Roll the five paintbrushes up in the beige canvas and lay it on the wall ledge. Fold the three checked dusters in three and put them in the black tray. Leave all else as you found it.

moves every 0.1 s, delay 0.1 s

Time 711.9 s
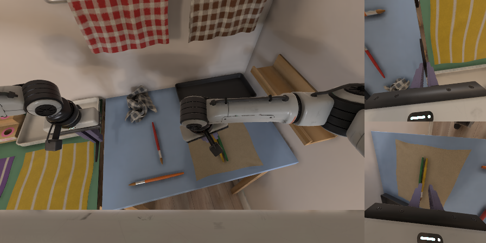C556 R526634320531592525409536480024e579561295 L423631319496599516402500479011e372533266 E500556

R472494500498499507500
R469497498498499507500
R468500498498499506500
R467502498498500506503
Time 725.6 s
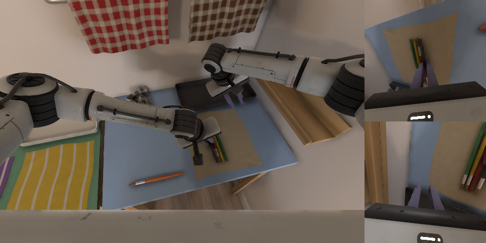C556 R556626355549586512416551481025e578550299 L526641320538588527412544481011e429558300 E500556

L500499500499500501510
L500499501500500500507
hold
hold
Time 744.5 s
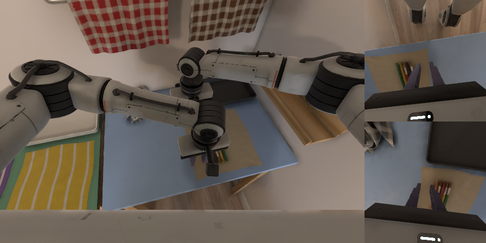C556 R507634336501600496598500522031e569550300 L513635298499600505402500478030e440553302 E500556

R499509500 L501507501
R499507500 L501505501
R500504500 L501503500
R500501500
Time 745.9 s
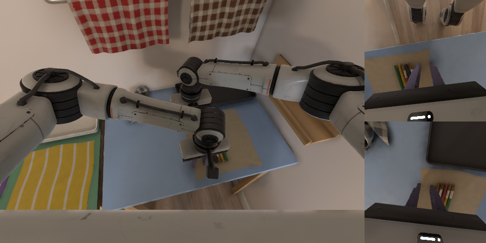C556 R507641337501600497598499521031e568554300 L514641298499600505402500479030e442556301 E500556

R501504500 L501503501
L501503500500500501500
hold
R500500500
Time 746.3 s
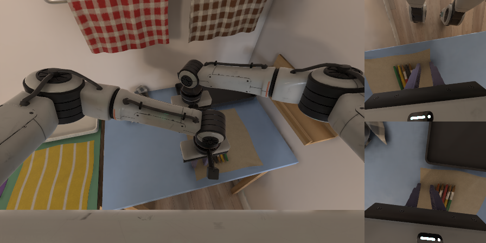C556 R508642337501600497598499521031e568555299 L515643298499600505402500479030e443556301 E500556

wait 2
R500501500
R500502500 L500502500
R500503500 L500503500
R500504500 L500504500
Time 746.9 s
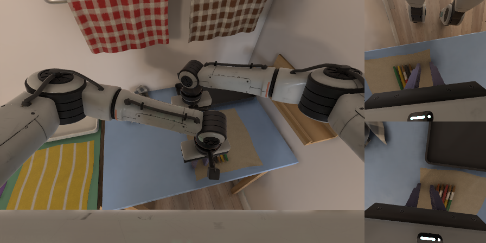C556 R508643337501600497598499521031e567555299 L515643298498600505402499479030e443556301 E500556

R500504500 L500503500
R500505500500500500497 L500504500
hold
hold
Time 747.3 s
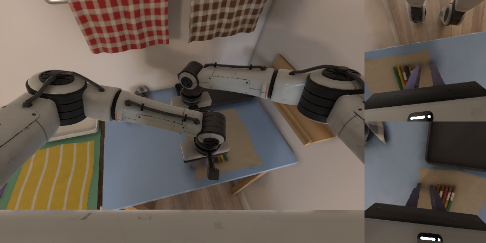C556 R502643336501600497597499522030e563555300 L510643298498600505403500477030e439556299 E500556

R500504500500500500496 L499503500500500500497
hold
hold
hold
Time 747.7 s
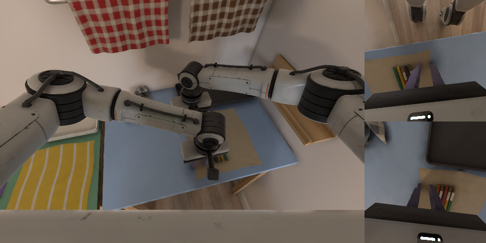C556 R502643336501600497597500523027e563555300 L510643298499600505403500477030e438556299 E500556

hold
R501503500
R501503500499500500496 L500503500500500500496
hold
hold
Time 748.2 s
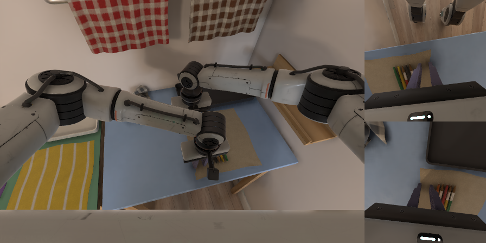C556 R502643336501600497597500523027e563555300 L510643298499600505403500477023e438556299 E500556

R501504500
hold
hold
R501504500500500499496 L499502500500500500496
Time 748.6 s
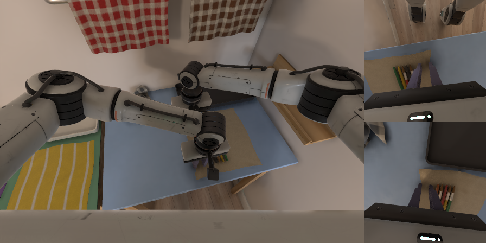C556 R502643336501600497597500523023e563555300 L510643298499600505403500477023e438556299 E500556

L499503500
R501503500
hold
R501504500500501500497 L500503500500500500496
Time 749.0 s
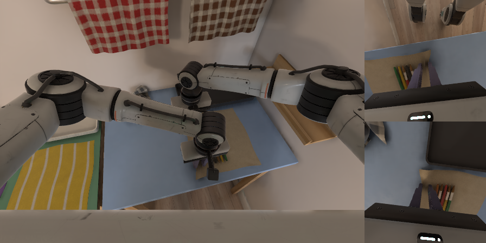C556 R502643336501600497597500523019e562555300 L510643298499600505403500477020e438556299 E500556

hold
R502503500499500500497
R502504500
R501504500500500499497 L500502500500500500497
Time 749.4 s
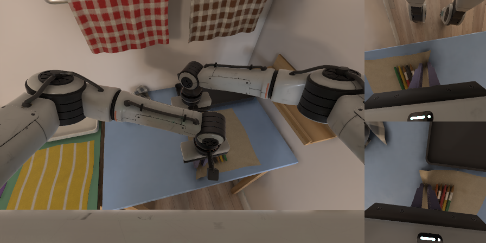C556 R502643336501600497597500522014e563555300 L510643298499600505403500477016e438556299 E500556

L500503500500500500497
L500503500500500500497
hold
R501504500499500500494 L499502500500500500495
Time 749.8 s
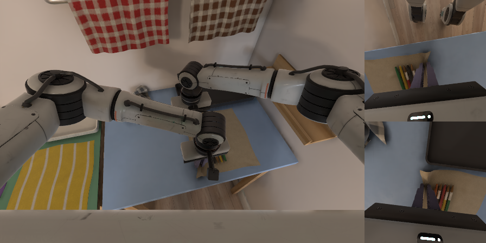C556 R502643336501600497597500522011e562555300 L510643298499600505403500477011e438556299 E500556

R501504500499500500494 L499503500500500500495
hold
hold
hold
hold
hold
hold
hold
R501503500
hold
R501504500
hold
hold
hold
hold
hold
hold
hold
R501503500
hold
R501504500
hold
hold
hold
hold
hold
hold
hold
R501503500
hold
R501504500
hold
hold
hold
hold
hold
hold
hold
hold
R501503500
hold
R501504500
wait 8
R501503500
hold
R501504500
hold
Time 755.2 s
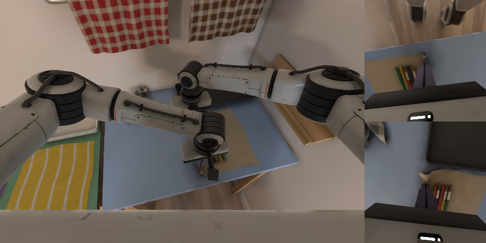C556 R502643336501600497597500523002e562555300 L510643298499600506403500477003e438556299 E500556

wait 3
L499502500
R501503500
R501502499 L499501500
R500501499 L498500500499500501500
R499500499 L497499500
R498499499 L497498500500500500495
R496499499 L496498499
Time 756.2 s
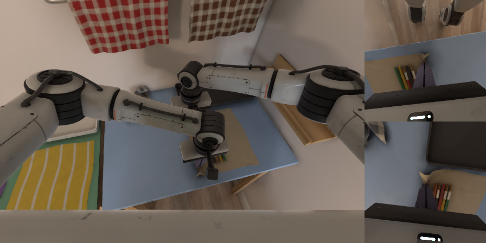C556 R507643336501600497598500521002e567555299 L514643298498600505402499479002e443557301 E500556

R495499499 L495499499
R495499499 L495500499
R494500499 L494500498
R493500498 L493500498
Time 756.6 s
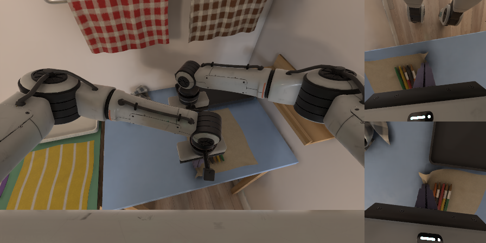C556 R505643336501600496598500521002e566555299 L512643298499600505402500479002e440556301 E500556

R492500498 L491500498
R490500497 L489500497
R488500497 L488500497
R486500497 L487500496
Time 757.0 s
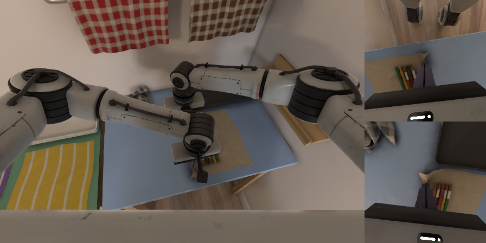C556 R501643335501600496598500521002e563556300 L507642297499600505402500479002e437556301 E500556

R485500497 L485500496
R485501497 L484500497
R485501496 L485500497
R485500496 L485501496
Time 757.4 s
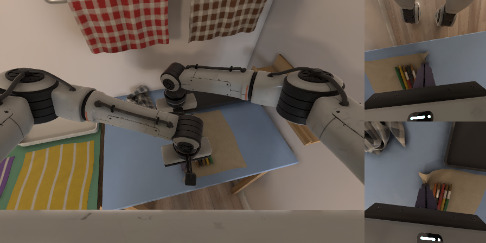C556 R495643334501600496598500521002e557556299 L501642295499600505402500479002e430556301 E500556

R485499497 L485501496e488496499
R485500497 L485500496
R485500496 L485499496
R485500496 L485500497
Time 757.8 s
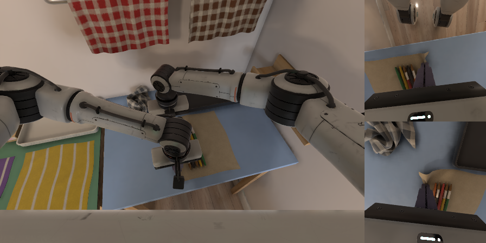C556 R489643332501600496598500521002e551557299 L495643294499600505402500479002e424554300 E500556

R485500497 L485500497
R485500497 L485500496
R484500496 L485500496
R485500496 L486500497
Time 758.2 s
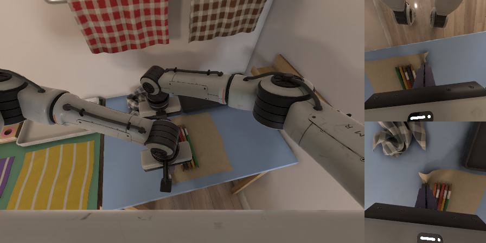C556 R481643331501600496598500521002e545557298 L488642292499600505402500479002e418554299 E500556

R487500497 L487500497
R489500497 L489500497
R491501498 L490500497
R492501499 L491501498
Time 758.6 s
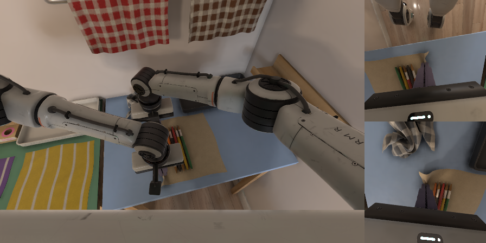C556 R476643329501600496598500521002e539558296 L482642291499600505402500479002e412553297 E500556

R492500498 L492501498e494495499
R493499498 L494500498e496497499
R495500499 L495499499e496500498
R496500500 L496500499e497499499
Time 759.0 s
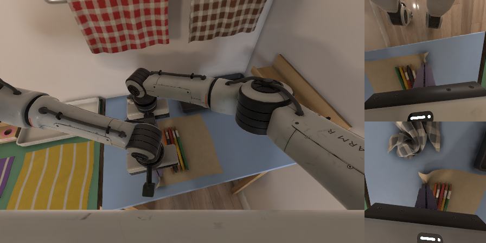C556 R473643328501600496598500521002e536558295 L479642290499600505402500479002e409552296 E500556

R497500500 L497500500
L499500500
hold
hold
hold
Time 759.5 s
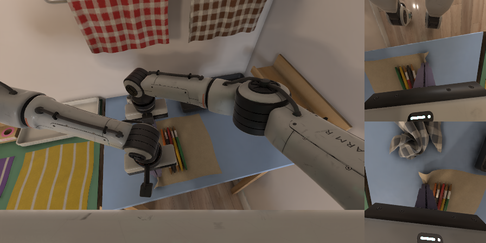C556 R471643328501600496598500521002e534558295 L478642290499600505402500479002e408552296 E500556

hold
R500499500 L500499500
R500497500e502496501 L501497500
R501495500e502493503 L501496500
R501494500e504495502 L501495500
R501494500 L501494500
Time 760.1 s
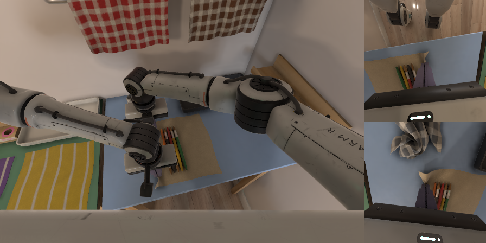C556 R472642328501600497598500521002e535556296 L478641290498600505402500479002e408551296 E500556

R501494500500500501500 L502494500
R501494500 L502495500
R501494500500500501500 L502496500500500502500
R502495500499500502500 L502496500
